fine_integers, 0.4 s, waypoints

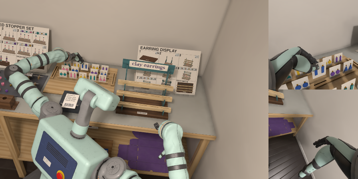R 357 -350 195, -23 13 -96, 84 -48 -26, 81, tips 13 -10 103, 18 89 104, 3 90 105. L 597 509 115, 47 -45 -76, -75 -65 -8, 0, tips 13 -34 105, 18 -44 106, 3 -44 105. Base. Camera -275 -558 1089, 62 44 -65, 65 -75 11
35745,-34969,19518,-25129,-14586,1950,8060,1263,-1036,10330,1782,8900,10427,340,8964,10528,59691,50871,11455,24914,-11863,9742,0,1280,-3425,10458,1792,-4383,10563,269,-4376,10548,0,0,0

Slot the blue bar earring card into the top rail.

35733,-34950,19531,-25132,-14588,1951,8060,1258,-1031,10331,1785,8896,10429,337,8960,10529,59242,50044,12317,24910,-11861,9755,0,1404,-4512,10038,1719,-3670,10285,323,-3939,10349,-7,2,0
